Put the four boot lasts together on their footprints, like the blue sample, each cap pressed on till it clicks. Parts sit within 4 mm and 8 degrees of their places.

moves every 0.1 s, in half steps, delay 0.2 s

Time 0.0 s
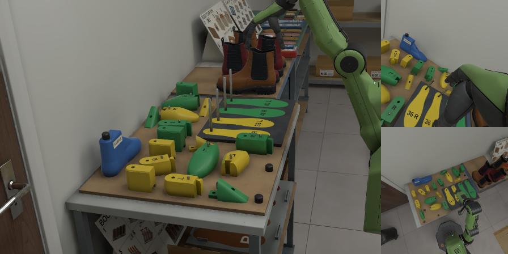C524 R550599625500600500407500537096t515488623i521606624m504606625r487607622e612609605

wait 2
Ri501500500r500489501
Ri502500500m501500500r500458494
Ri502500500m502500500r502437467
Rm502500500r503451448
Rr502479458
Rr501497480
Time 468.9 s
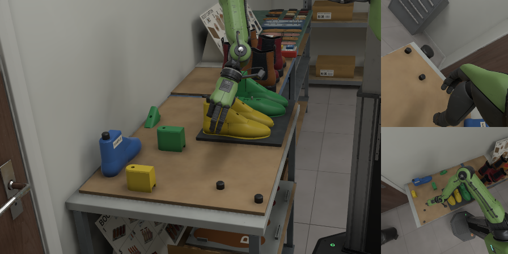C524 R503647582472596506461494408052t515513624i524580625m506580625r490540566e531542645

R426512549489536494500
R427512553489534494500
R430512557487534496500
R433512564487536498500
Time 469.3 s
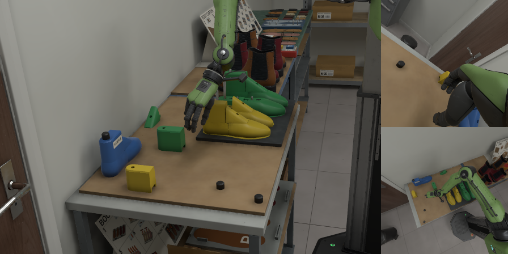C524 R489649591477597504441489420052t515513624i524580625m506580625r490540566e531547651

R434512568487536498500
R435510574487536498500
R438510577487536498500
R443508582487536498500
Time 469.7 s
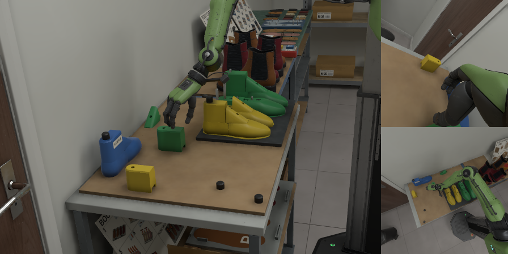C524 R475652605479598500422484439052t515513624i524580625m506580625r490540566e532553659

R447508586487536498500
R451508591487536498500
R454508597488536500500
R458508600490534500500
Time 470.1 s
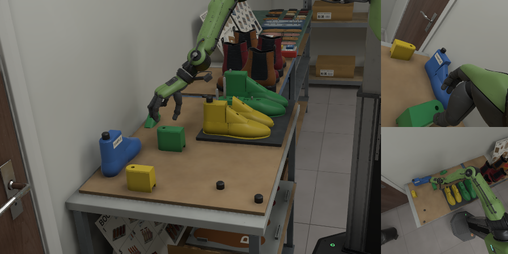C524 R463653623481598496409481463052t515513624i524580625m506580625r490540566e534558665

R463506601490534500500
R467504604488534502500
R472504605488534502500
R478502606490534502500
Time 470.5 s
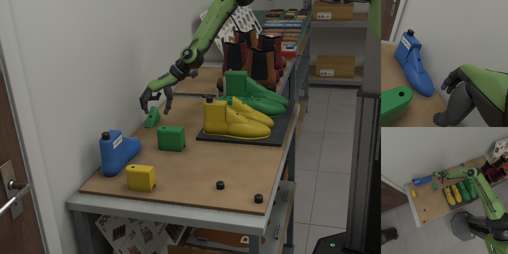C524 R455655644479597493403478489052t515513624i524580625m506580625r490540566e537563671

R482502607491534504500
R486500607491532504500
R492500605491530504500
R496498584493524503500
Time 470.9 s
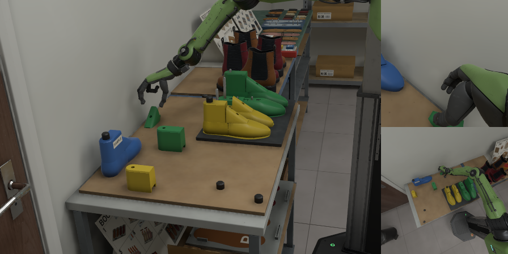C524 R450655670475596490404476517052t515513624i524580625m506580625r490540566e541567676

R499498555496516503500
R501498524500508502500
R501500506
hold
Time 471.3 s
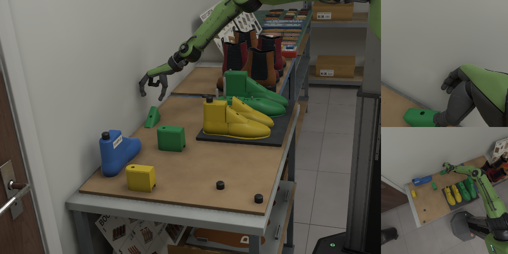C524 R450655680472595490407476527052t515513624i524580625m506580625r490540566e543569679

R500498500500500500500
hold
hold
hold
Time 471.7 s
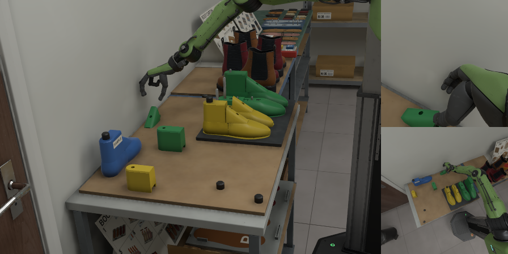C524 R450655680472596490407476527052t515513624i524580625m506580625r490540566e542569679

hold
R503502495
R505504495
R503504495
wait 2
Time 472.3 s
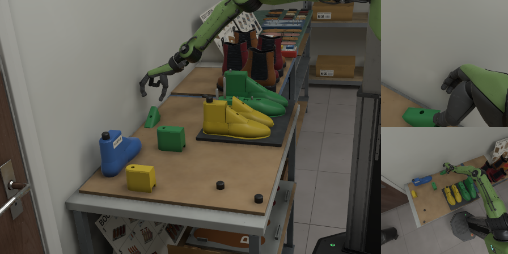C524 R450656679472595490407475527052t515513624i524580625m506580625r490540566e543569679

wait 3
R500508500e500508500
R500524500e500524500
R500542500e502542502
R498552500e505556507
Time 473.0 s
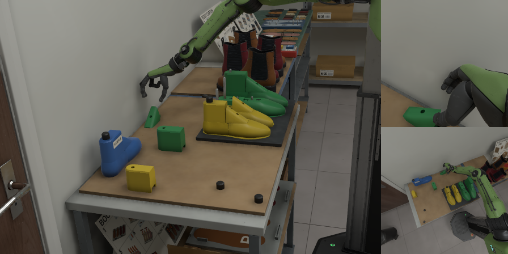C524 R450658679472595490407475527052t515513624i524580625m506580625r490540566e543572679

R498558500e510566510
R498554500e507560507
R498548498e502550502
R498542498e497540496
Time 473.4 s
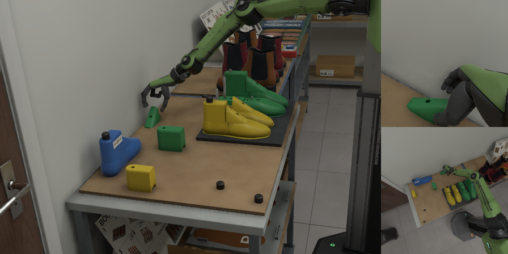C524 R450669679471595490407475527052t515513624i524580625m506580625r490540566e544584681

R498532498e490524490
R498516498e492510491
hold
hold
